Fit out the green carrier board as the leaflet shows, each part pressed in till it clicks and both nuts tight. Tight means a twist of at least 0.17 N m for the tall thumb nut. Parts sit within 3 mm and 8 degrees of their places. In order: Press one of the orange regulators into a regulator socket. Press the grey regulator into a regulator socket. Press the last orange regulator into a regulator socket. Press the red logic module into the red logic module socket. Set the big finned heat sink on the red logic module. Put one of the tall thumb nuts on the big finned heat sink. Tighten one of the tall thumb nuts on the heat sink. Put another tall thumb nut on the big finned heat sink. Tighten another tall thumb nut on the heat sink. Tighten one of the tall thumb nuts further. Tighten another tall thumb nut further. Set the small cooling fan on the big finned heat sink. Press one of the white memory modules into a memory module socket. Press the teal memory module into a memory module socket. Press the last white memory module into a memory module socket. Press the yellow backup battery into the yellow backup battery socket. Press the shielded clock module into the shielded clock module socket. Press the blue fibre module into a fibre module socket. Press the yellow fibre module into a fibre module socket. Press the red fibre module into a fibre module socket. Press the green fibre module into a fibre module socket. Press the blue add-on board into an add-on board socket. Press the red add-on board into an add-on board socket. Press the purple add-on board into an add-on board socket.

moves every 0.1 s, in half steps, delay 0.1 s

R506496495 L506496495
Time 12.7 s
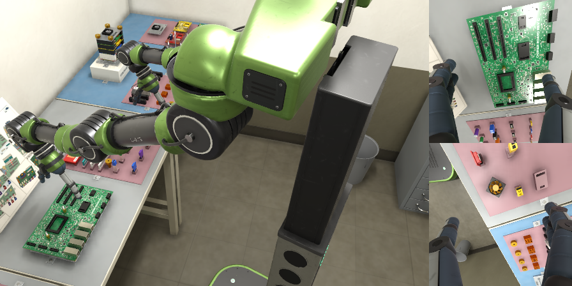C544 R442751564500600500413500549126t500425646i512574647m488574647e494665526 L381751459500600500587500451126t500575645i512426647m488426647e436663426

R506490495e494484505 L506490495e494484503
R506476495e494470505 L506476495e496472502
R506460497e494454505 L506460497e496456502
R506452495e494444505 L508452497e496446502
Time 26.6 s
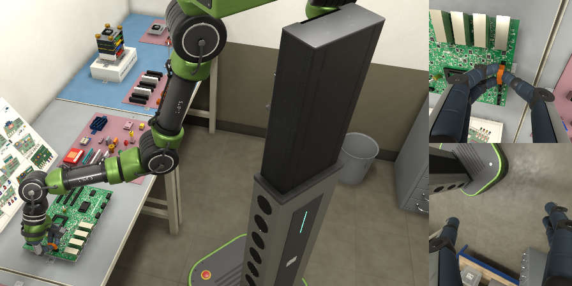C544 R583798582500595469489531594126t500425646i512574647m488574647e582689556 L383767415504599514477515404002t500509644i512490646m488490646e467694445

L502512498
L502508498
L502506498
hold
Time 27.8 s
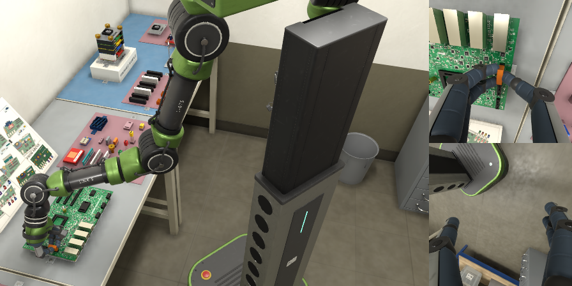C544 R584798582500595468489531594126t500425646i512574647m488574647e582689556 L383770415502599514477514404002t500509644i512490646m488490646e466693444

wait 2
L502516500t500486493i500513495m500513495
L502506500t500501500i500501500m500501500
L502502500t500501500i500499500m500499500
L502494500t500502500i500498500m500498500
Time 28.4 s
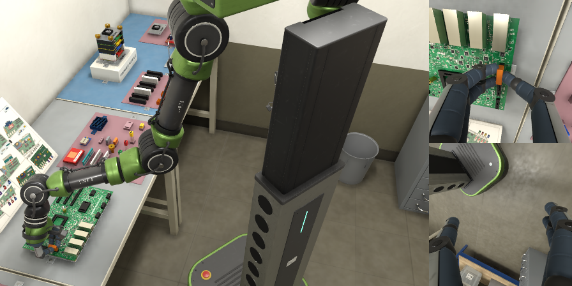C544 R583798582500595468489531594126t500425646i512574647m488574647e582689556 L383770415503599514477515404004t500510644i512489646m488489646e466694444

L502476500i500498500
L502458502t500501500m500499500
L505444506
L506442518500504500500t500501500m500499500
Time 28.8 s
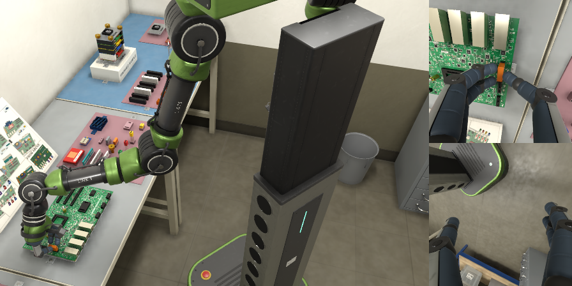C544 R583798582500595469489531594126t500425646i512574647m488574647e582689556 L382767415503599514477515404008t500512644i512486646m488487646e467694445

L508448547500516500500t500503501i500499500
L510460583500530500500t500503501m500499500
L513472621500544500500t500503501i500499500m500499500
L517480643502552502500t500502501i500499500
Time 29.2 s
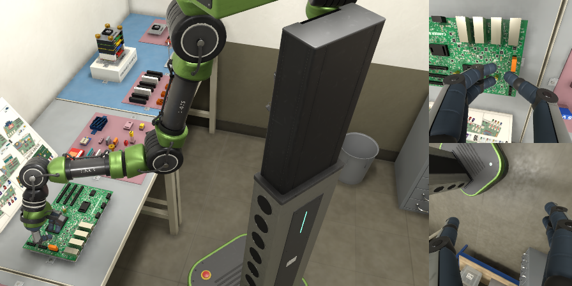C544 R583798582500595469489531594126t500425646i512574647m488574647e582689556 L383758422504599514469514406011t500514644i512486646m488486646e471695447

L520486657502554502500
L520492659502556502500
L519498661500556500500
L519502661500556500500
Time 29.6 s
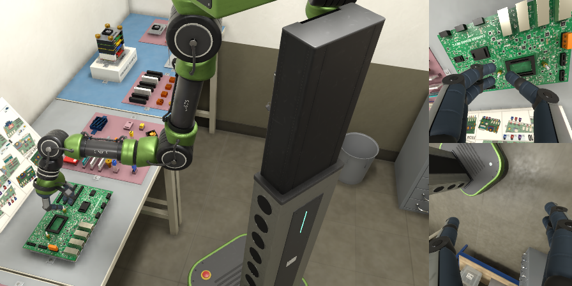C544 R583798582500595469489531594126t500425646i512574647m488574647e582689556 L387755449508599512441514421014t500516645i512485646m488485646e479697452

L517504661502556500500
L519506661502558502500
L519510661502558502500
L519512661502556502500
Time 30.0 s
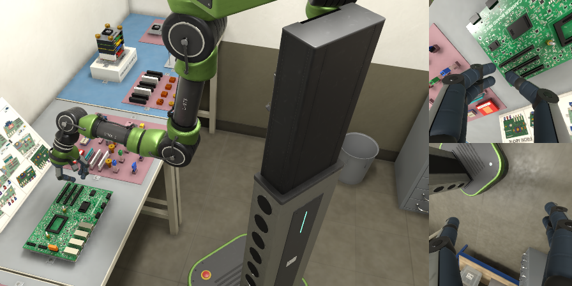C544 R583798582500595469489531594126t500425646i512574647m488574647e582689556 L390755477511599507417513445014t500516645i512485646m488485646e481697455

L519514661502556500500
L517516661502556500500
L517520661502556500500
L516524659502556502500
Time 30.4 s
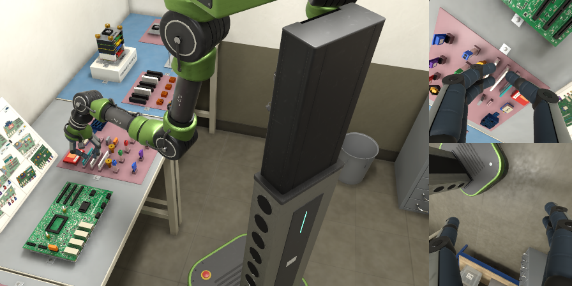C544 R583798582500595469489531594126t500425646i512574647m488574647e582689556 L394758506513599503404513477014t500516645i512485646m488485646e477696462

L518528651502552502500
L516532637502548502500
L512538611502540500500
L509540581502530500500
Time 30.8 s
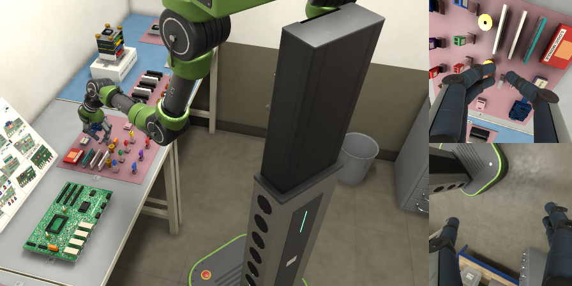C544 R583798582500595469489531594126t500425646i512574647m488574647e582689555 L397763533512599499401512509014t500516645i512485646m488485646e470692473

L504542548
L502544520502508500500
L500542504
L500536498
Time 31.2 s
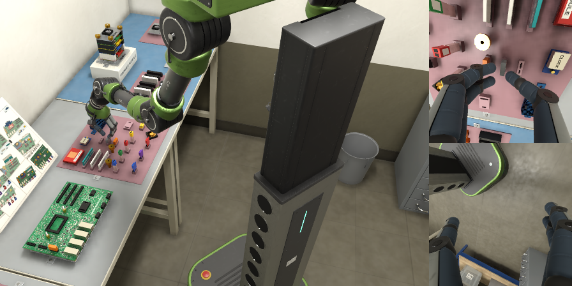C544 R583798582500595468489531594126t500425646i512574647m488574647e582689555 L398771544513599497403513522014t500516645i512485646m488485646e465689481

L500524496
hold
hold
L502498498
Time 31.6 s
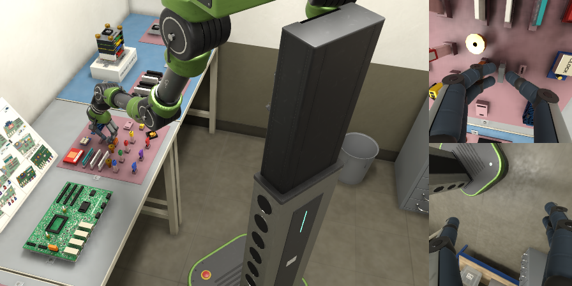C544 R583798582500595469489531594126t500425646i512574647m488574647e582689555 L398776544513599498404513523014t500516645i512485646m488485646e464688482

hold
Lt500496500i500504500m500503500
Lt500495500m500504500
L500500498502500500500t500495500i500504500
Lt500495500i500505500m500504500
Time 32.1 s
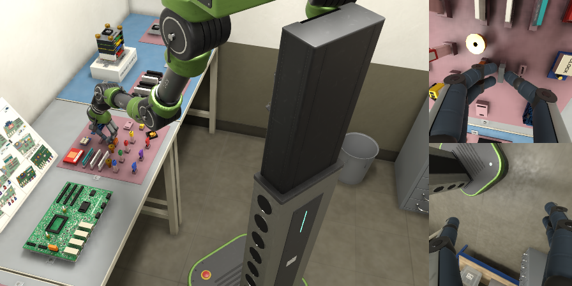C544 R583798582500595469489531594126t500425646i512574647m488574647e582689555 L398776544512599498403513523009t500513645i512487646m488487646e464688482

Lt500501500i500502500m500499500
Lt500489495i500508497m500508497
Lt500478488i500516492m500516492
Lt500471482i500522488m500523489
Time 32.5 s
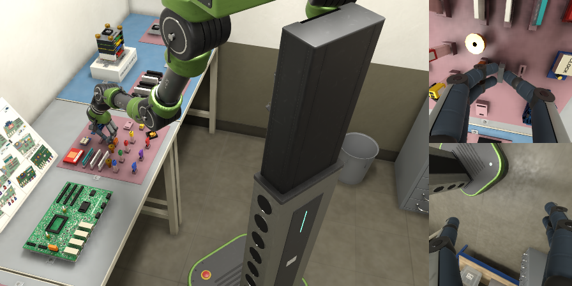C544 R583798582500595469489531594126t500425646i512574647m488574647e582689555 L398776544513599498404513523005t500512645i512489647m488489646e464688482

L500494496i500522488m500522489
L499478492
L496460482500496500500i500522488
L489448451500484500500t500474484
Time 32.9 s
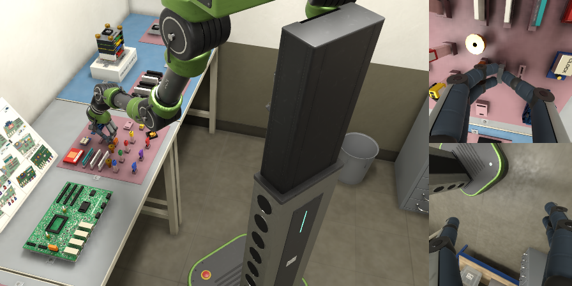C544 R583798582500595468489531594126t500425646i512574647m488574647e582689555 L398775544513599498404513523002t500509644i512490646m488489646e465688481

L480444415500470500500
L469446380500458500500
L463452361502450498500
L460462349500446498500
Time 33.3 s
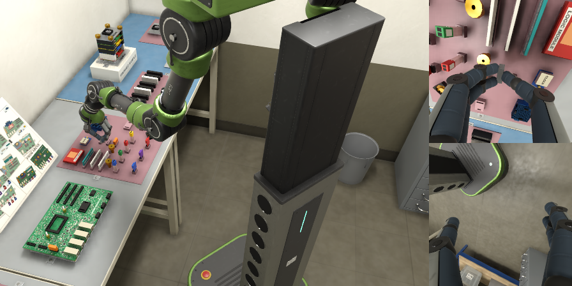C544 R583798582500595468489531594126t500425646i512574647m488574647e582689555 L395766531512599501401512508002t500509644i512490646m488489646e469692473

L460470347500444498500
L460476347498444498500
L460478345498444498500
L460482345498444498500
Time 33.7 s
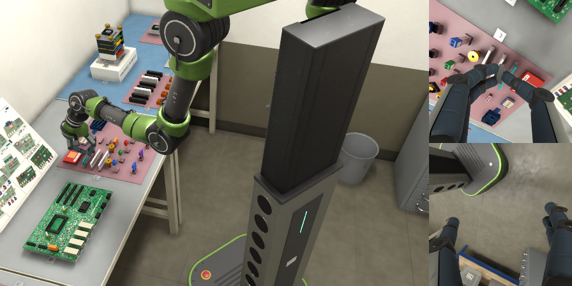C544 R583798582500595469489531594126t500425646i512574647m488574647e582689556 L387760505513599506404514475002t500509644i512490646m488489646e472695463

L460484343500444498500
L460488343500444498500
L458490343498444500500
L460494343498444500500
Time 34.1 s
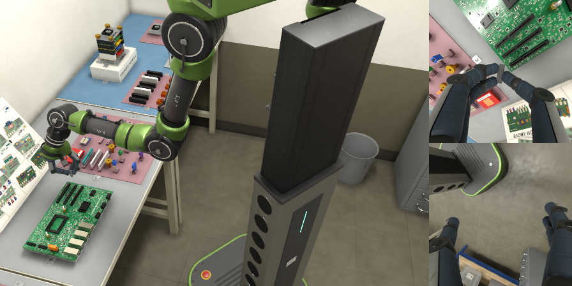C544 R583798582500595469489531594126t500425646i512574647m488574647e582689556 L380757478511599510418515445002t500509644i512490646m488489646e471695458

L460498343498446500500
L460500345498446498500
L460504345498444498500i500523488m500523488
L460512351498446498500
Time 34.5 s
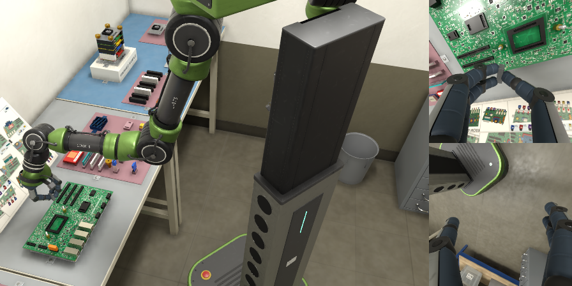C544 R583798582500595469489531594126t500425646i512574647m488574647e582689556 L372756451508599513441516420002t500509644i512490646m488489646e464693453

L465520361498450500500
L471528384498458500500
L480534411498468500500
L489536447500482500500
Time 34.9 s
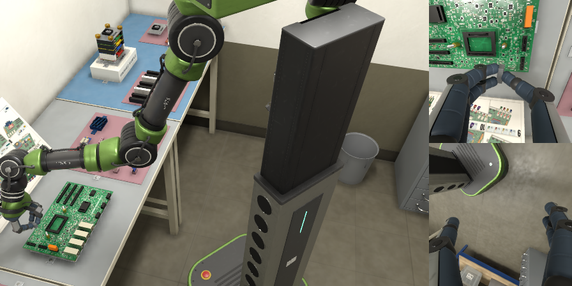C544 R583798582500595469489531594126t500425646i512574647m488574647e582689556 L365760426505599515469516406002t500509644i512490646m488489646e453688446

L496534474500492500500
L499522492
hold
hold
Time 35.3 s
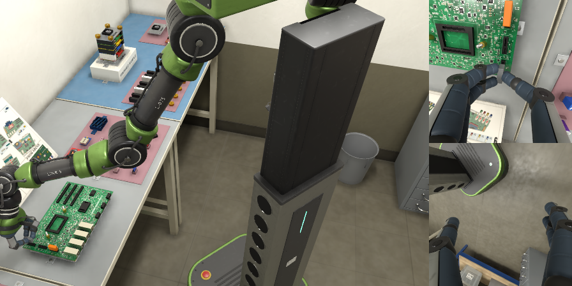C544 R583798582500595469489531594126t500425646i512574647m488574647e582689556 L363766419504599516477516404002t500509644i512490646m488489646e447685443

hold
L502500500498498500500
L500502500498496500500
Lt500475485
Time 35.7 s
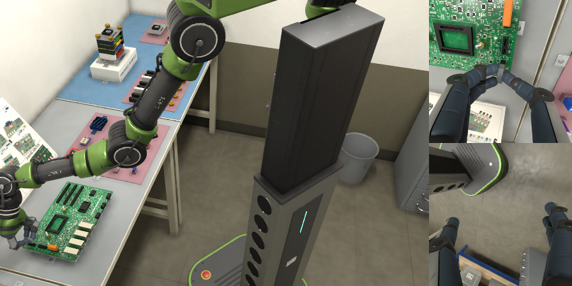C544 R583798582500595469489531594126t500425646i512574647m488574647e582689556 L363766419504599515478515404002t500509644i512490646m488489646e447685443

L500502500
L502504500
L504506500
L504508500
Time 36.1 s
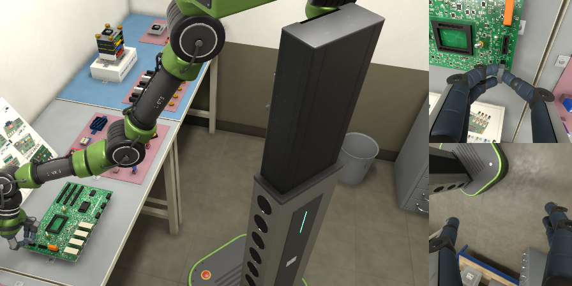C544 R583798582500595469489531594126t500425646i512574647m488574647e582689556 L363767420503599515479515403002t500509644i512490646m488490646e446685443

L502510500
L502508500
L502506500
hold
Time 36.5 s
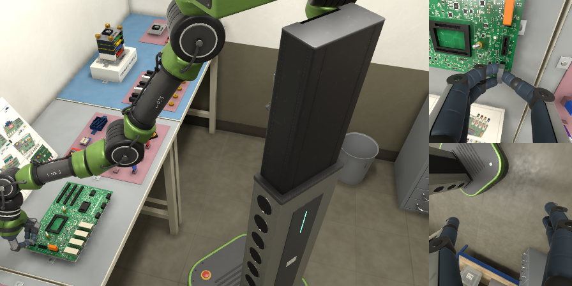C544 R583798582500595469489531594126t500425646i512574647m488574647e582689556 L363769420503599515479515403002t500509644i512490646m488490646e446684443

hold
hold
L502510500
L502518500
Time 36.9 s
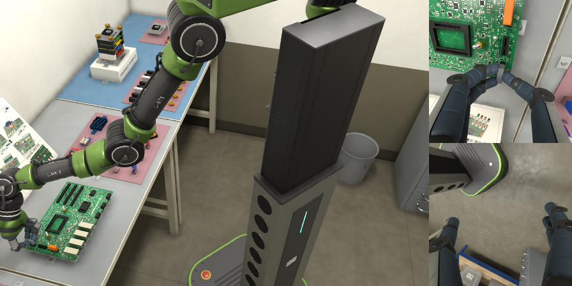C544 R583798582500595469489531594126t500425646i512574647m488574647e582689556 L363769420503599514479515403002t500509644i512490646m488490645e445684443

L504522500
L502526500
hold
Lt500474484i500522489m500522490
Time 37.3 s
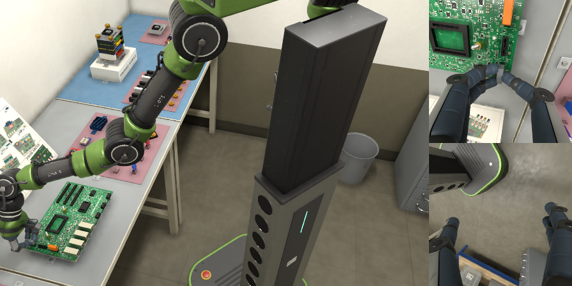C544 R584798582500595468489531594126t500425646i512574647m488574647e582689556 L363770420503599514479515403002t500509643i512490645m488489645e444684442

hold
hold
L502514500t500486494i500512496m500512496
L502504500t500501500i500501500m500501500
L502500500t500502500i500499500m500499500
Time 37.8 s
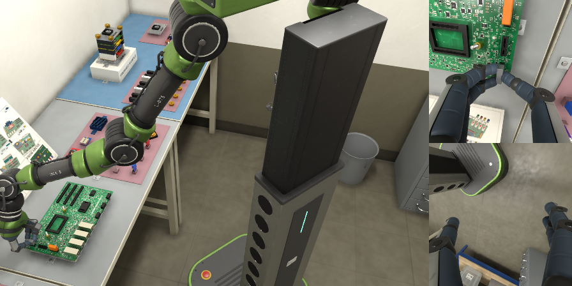C544 R584798582500595468489531594126t500425646i512574647m488574647e582689556 L363770419503599514478515403002t500509643i512489645m488489645e444684442

L502494500t500502500i500498500m500498500
L504476500
L504456502
L509444513500506502500
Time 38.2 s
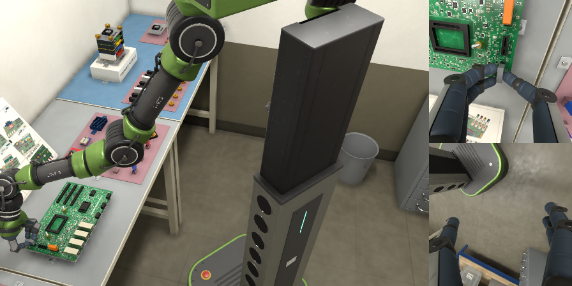C544 R583798582500595469489531594126t500425646i512574647m488574647e582689556 L362769420503599515479515403008t500512644i512487646m488487646e446685443

L515442533500512502500t500501500i500499500
L527452572500526500500t500503501m500499500
L538460609500540500500t500504502i500498501m500499501
L549472636500552500500m500498501
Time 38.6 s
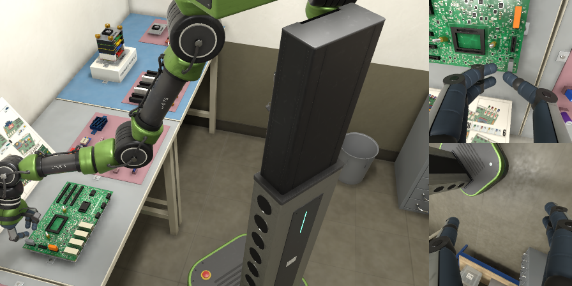C544 R583798582500595469489531594126t500425646i512574647m488574647e582689556 L365759425503599514472515405009t500513644i512486646m488486646e452688445

L554478650500556500500t500502501
L556486656500558500500
L556490656500560502500
L556496656502560502500
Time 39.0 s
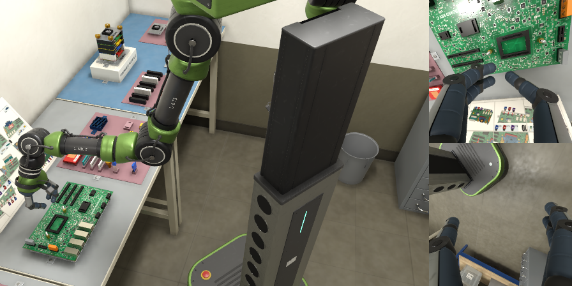C544 R583798582500595469489531594126t500425646i512574647m488574647e582689556 L374755450508599511443514419014t500516645i512485647m488485647e466694453

L554498656502560500500
L554502656502558500500
L555504658500558500500
L555508658502558502500
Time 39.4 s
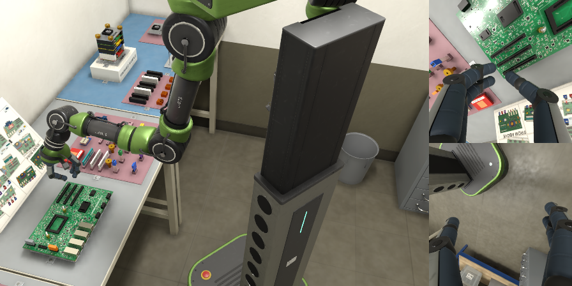C544 R583798582500595469489531594126t500425646i512574647m488574647e582689556 L384755478511599507417513445014t500516645i512485647m488485647e474696457

L555510658502558500500
L554514656502560500500
L554516656502558500500
L552520654502558502500
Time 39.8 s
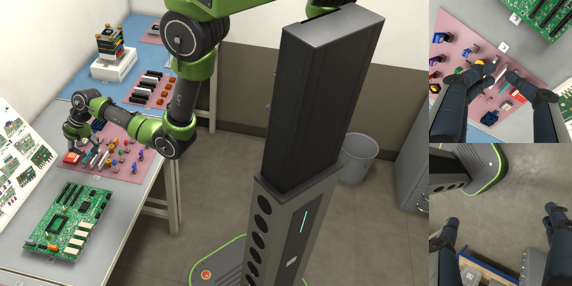C544 R583798582500595469489531594126t500425646i512574647m488574647e582689556 L393756506512599503403513478014t500516645i512485647m488485647e477696462

L552524648502556502500
L546530630502548500500
L538534607502540500500
L525540572502526500500
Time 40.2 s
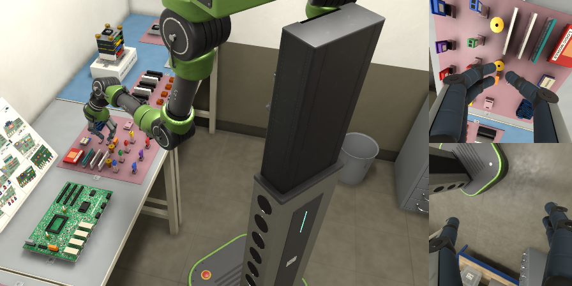C544 R583798582500595469489531594126t500425646i512574647m488574647e582689556 L403761532512599498401512511014t500516645i512485647m488485647e475694470

L514544541502516500500
L505546516
L502546504
L500542498
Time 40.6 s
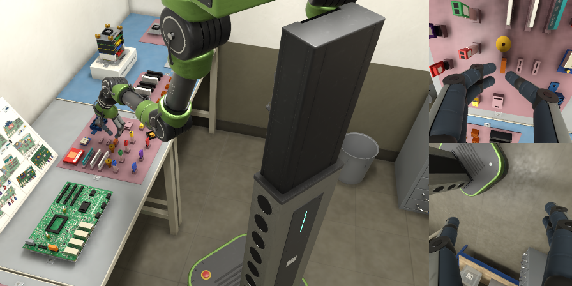C544 R583798582500595468489531594126t500425646i512574647m488574647e582689555 L406768542512599497404512524014t500516645i512485647m488485647e472692475

L500538496
L500524496
hold
hold
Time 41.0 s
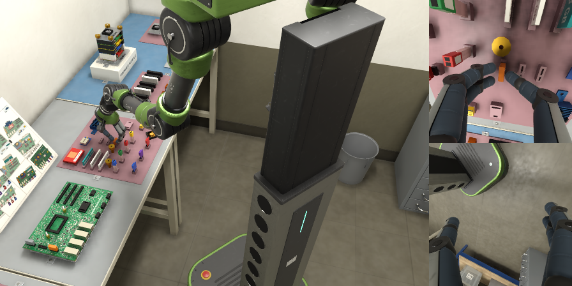C544 R583798582500595469489531594126t500425646i512574647m488574647e582689555 L406775542512599497404512524014t500516645i512485647m488485647e471692477

hold
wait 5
L498500496t500495500i500505500m500505500
hold
L500500496502498500500t500495500i500506500m500505500
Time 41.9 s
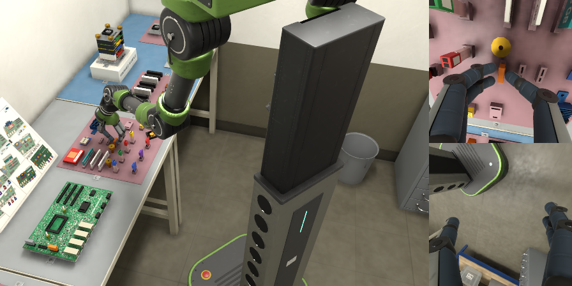C544 R583798582500595468489531594126t500425646i512574647m488574647e582689555 L406776542512599498404512524012t500515646i512486647m488486647e471692477

L500500498t500499500i500506500m500505500
Lt500494497i500505498m500505498
Lt500482490i500513493m500513493
Lt500472483i500521488m500521489
